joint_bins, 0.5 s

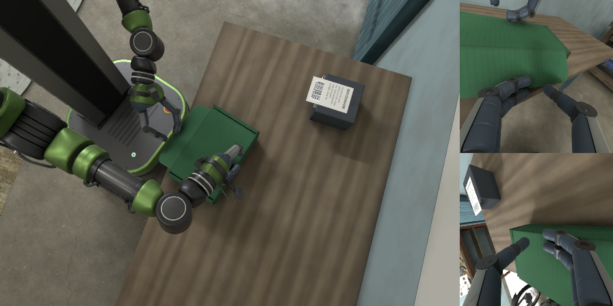R joints -5 20 72 75 -82 87, 612 6 101, 13 57 -81, 3 -82 -57, 20, tips 0 -20 145, 12 18 146, -12 17 146. L joints -30 -25 104 80 -34 28, 413 -26 51, 81 -36 -47, -33 -93 16, 20, tips 0 20 145, 12 -17 146, -12 -19 146. Torso joints 664. Base. Camera 695 -127 929, -12 16 -98, 82 57 -1

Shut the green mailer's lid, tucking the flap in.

128 128 128 128 128 128 63 128 128 128 128 128 128 128 129 128 122 133 99 218 129 19 46 128 128 128 128 126 129 128 128 128 128 128 128 128
